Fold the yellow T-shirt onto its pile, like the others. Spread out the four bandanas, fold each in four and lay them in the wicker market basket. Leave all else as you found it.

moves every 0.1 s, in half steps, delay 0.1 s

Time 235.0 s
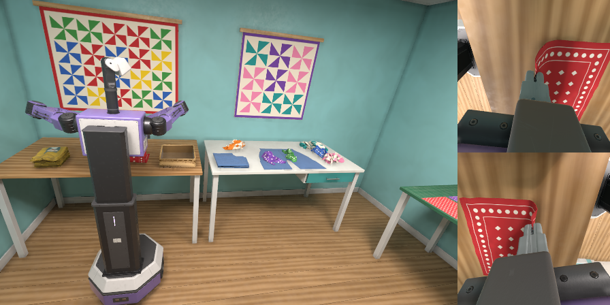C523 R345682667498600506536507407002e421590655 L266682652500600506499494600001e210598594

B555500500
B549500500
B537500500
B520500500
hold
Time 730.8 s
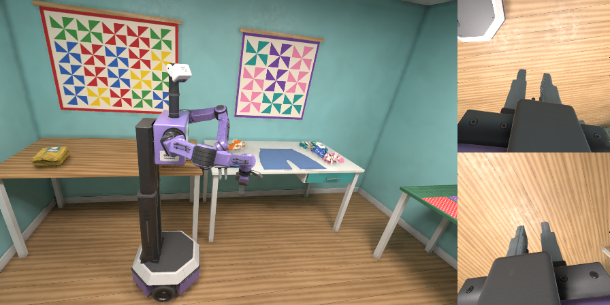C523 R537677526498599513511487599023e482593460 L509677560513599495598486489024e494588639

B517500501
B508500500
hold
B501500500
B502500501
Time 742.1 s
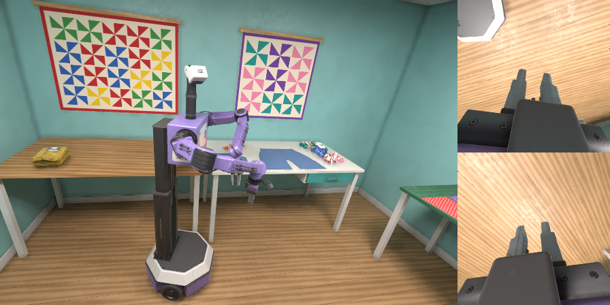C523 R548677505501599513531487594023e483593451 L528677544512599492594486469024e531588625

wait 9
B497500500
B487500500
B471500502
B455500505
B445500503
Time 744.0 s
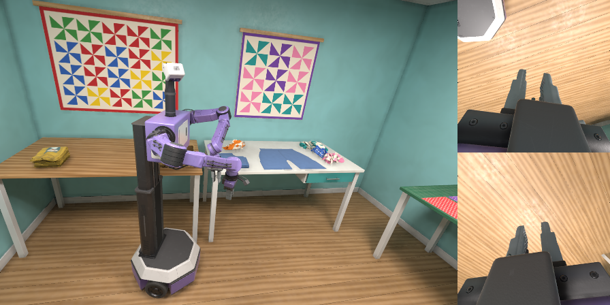C523 R516676509502599513531487594023e453593455 L496676548513599492594485470024e501588628

B501500484
B502500466
R497500497 B500500449
L493498496 B500500436
L493498496 B500500430
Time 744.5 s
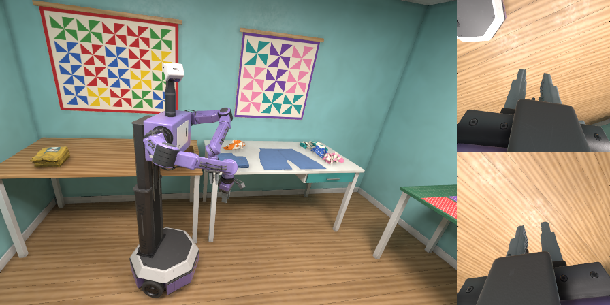C523 R510677500502599513538487591023e441593452 L494677541511599491591486462024e503588620

B500500429
B500500434
R502500501 L502500501 B500500443
B500500457
B500500474
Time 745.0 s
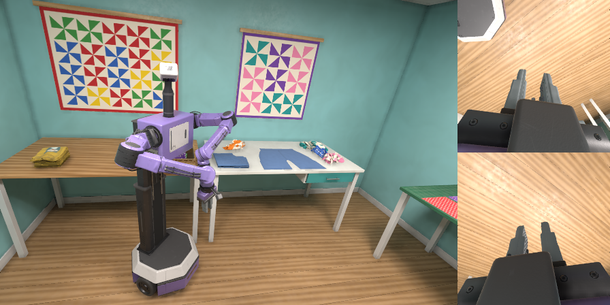C523 R487677477505599512559487580023e409593447 L481677521509599489580486441024e509589596

R501500504 L501500504 B503500490
R505500505 B513500499
B529500502
B544500501
B552500500
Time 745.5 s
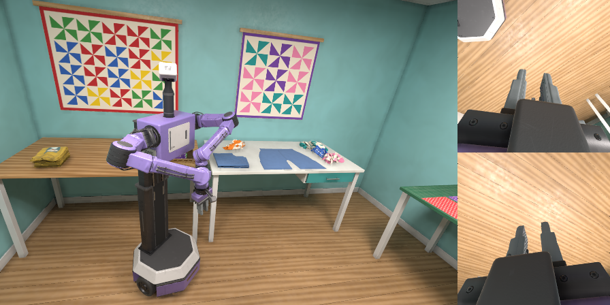C523 R486676473507599512563487577023e407593445 L481676516509599488577485438024e514588589

B551500500
B541500500
B525500500
B510500502
B507500510
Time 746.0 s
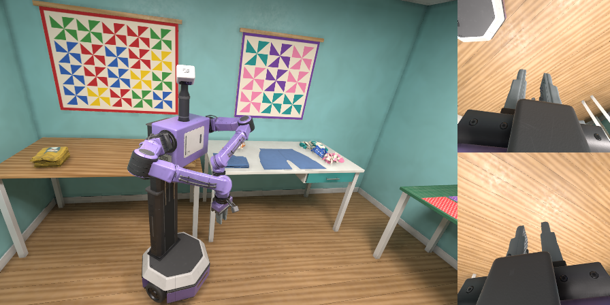C523 R508678461505599513563487577023e427593435 L504678504508599489577487438024e534589579

B514500523
L504500499 B525500538
R516508496 B534501551
R516506498 L516506498 B541502562
R507500504 B547503570
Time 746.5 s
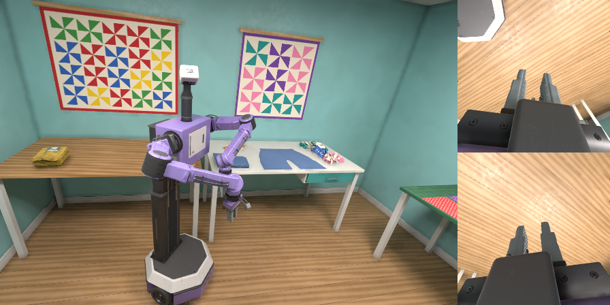C523 R529677466505599513553487584023e459593430 L520677509510599490584486447024e544588588

B551503574
L497498505 B553503577
B554504579
L502500501 B554504580
B552504576
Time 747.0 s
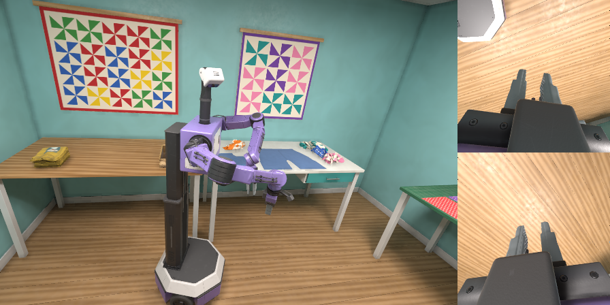C523 R578677489501599514528487595023e522593435 L558677527513599493595486472024e560588610

B548503569
B542503561
B535502551
L495498497 B527501540
B518501526
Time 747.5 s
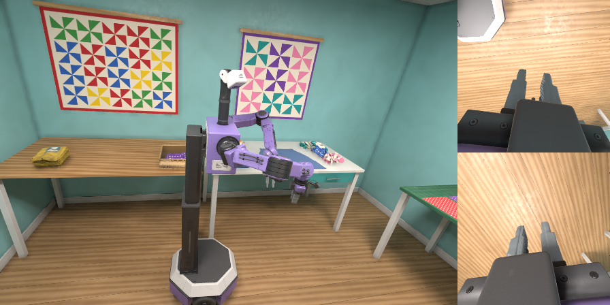C523 R612677515498599513508487599023e562593447 L583677548514599495599486493024e567588627

R495498495 B509501514
L495498495 B505501504
B507501500
B514501500
B522501500
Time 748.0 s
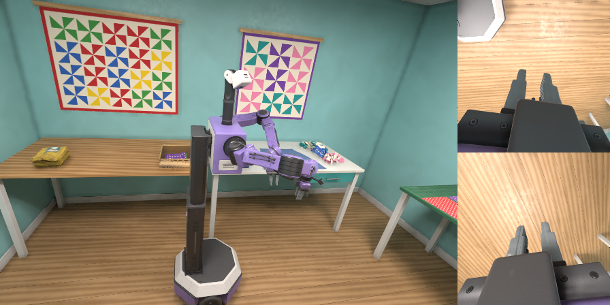C523 R619676522498599513503487599023e575593452 L589676553514599496599486497024e571588632

B530500499
R507504502 B537500498
B543500498
B548500500
B554500500
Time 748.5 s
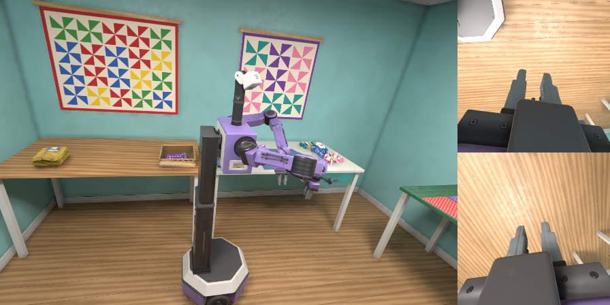C523 R635677525497599513502487599023e589593455 L605677557514599496599486498024e585588635

B559500501
B564500501
B567500502
B570500502
B573500502
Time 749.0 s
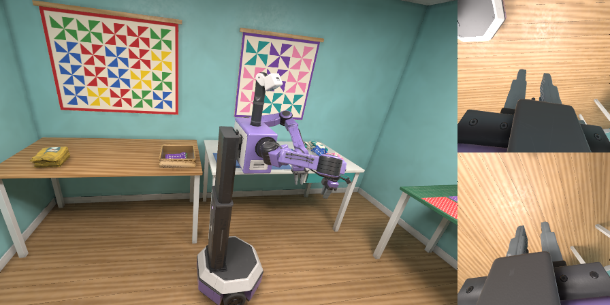C523 R665677531497599513502487599023e620593461 L635677563514599496599486498024e615588641

B575500502
B576500502
B576501502
B576501502
B575500501
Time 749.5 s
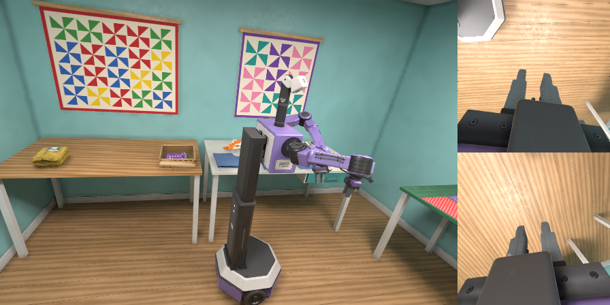C523 R704677540497599513501487599023e658593469 L673677571514599496599486499024e652588649

B574500500
B571500501
B568500502
B564500502
B559500502
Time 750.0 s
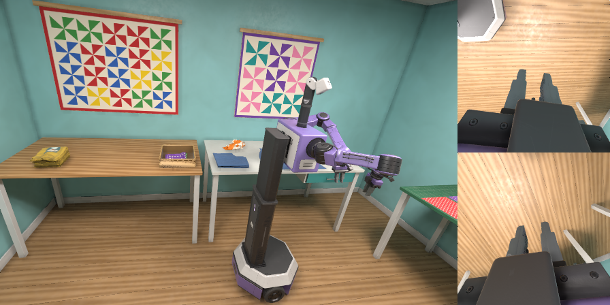C523 R744677549497599513501487599023e702593479 L714677580514599496599486499024e695588658

B554500502
B549500501
B544500501
B537500501
B530500501
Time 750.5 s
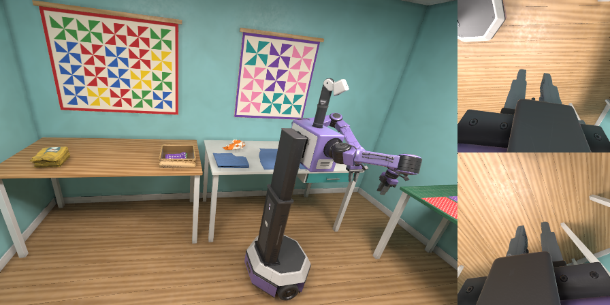C523 R768677555497599513500487599023e723593483 L737677585514599496599486500024e715588663

L496498501 B523500501
B516500501
B508500501
hold
hold
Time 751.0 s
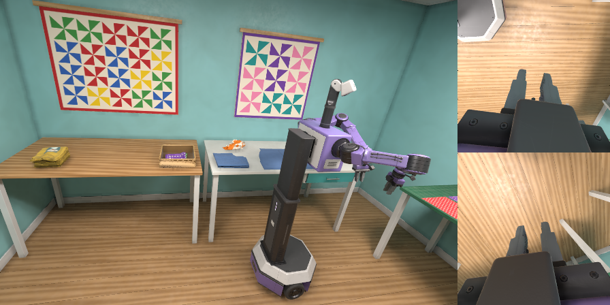C523 R779677557497599513500487599023e734593486 L748677588514599496599486500024e726588665

B501500500
B507500500
B519500500
B534500500
B547500499
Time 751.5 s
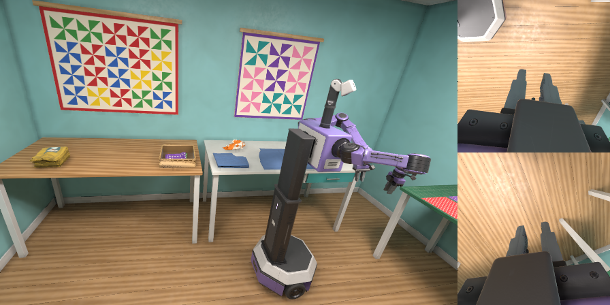C523 R780676558497599513500487599023e737593487 L749676588515599497599485500024e729588666

B556500499
B562500499
B565500499
B564500500
B559500500
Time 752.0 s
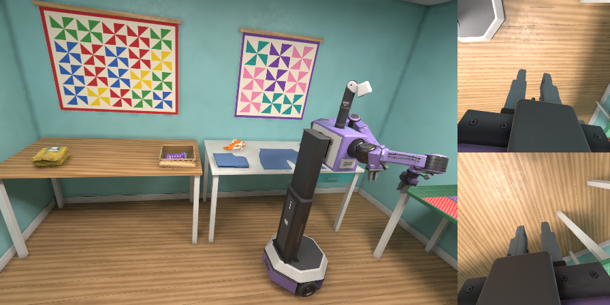C523 R809677564497599513500487599023e765593493 L779677595514599497599486500024e757588672

B552500500
B542500500
B529500500
B514500500
B505500502
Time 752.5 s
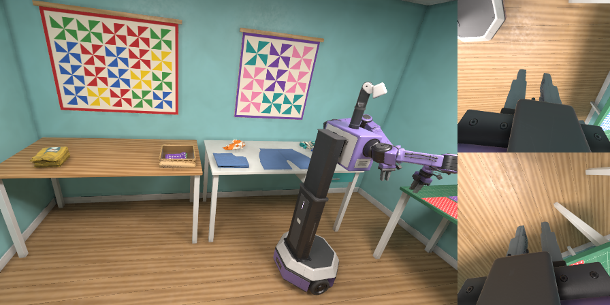C523 R834677569496599513500487599023e789593498 L804677600514599496599486500024e781588678

B502500508
B505500516
B508500524
B512500531
R505502505 L505502505 B514500537
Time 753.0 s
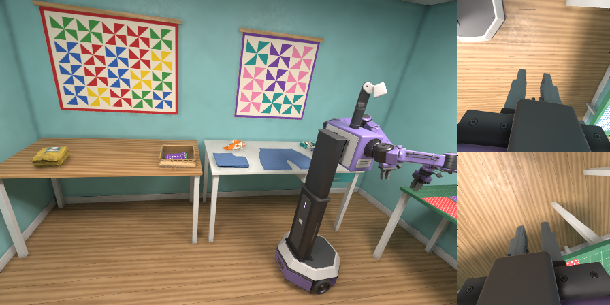C523 R837676574497599513497487599023e795593502 L805676604515599497599486504024e781588681

B516500544
B518501550
B521501556
B523501560
R503502503 B525501565
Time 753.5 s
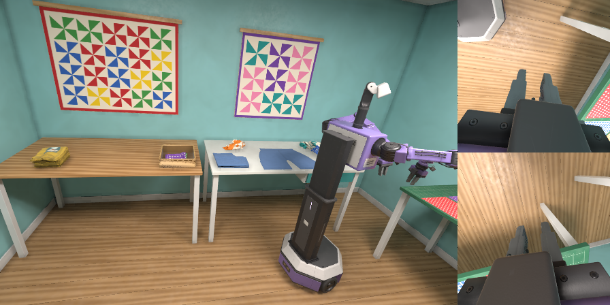C523 R849676598495599512481487597023e820593520 L812676622515599500597486520024e776588694

B527502571
B529502576
L497500503 B530502578
B531502580
R499500502 B531503584
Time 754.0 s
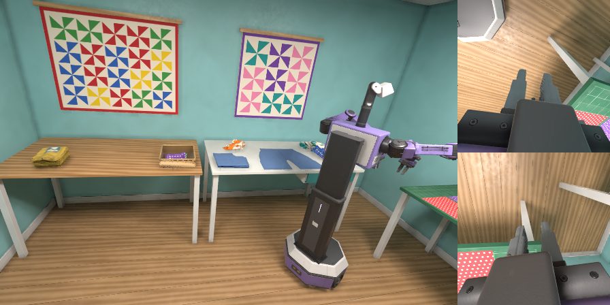C523 R859677644491599510454487588023e856593565 L818677657514599503588486546024e760588717

B532503587
B533503587
B534503587
B534503588
B533503588
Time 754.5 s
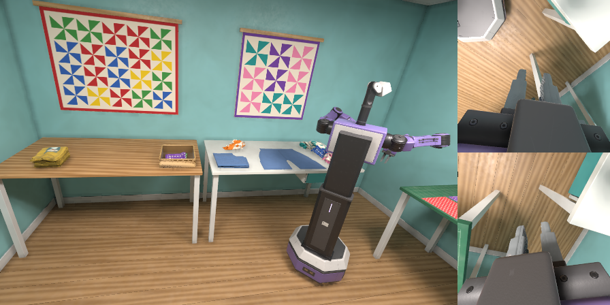C523 R856677690489599507431487571023e874593609 L813677691513599507571486569024e743588731

B533503586
B532503585
B532503582
B530503580
B529503576
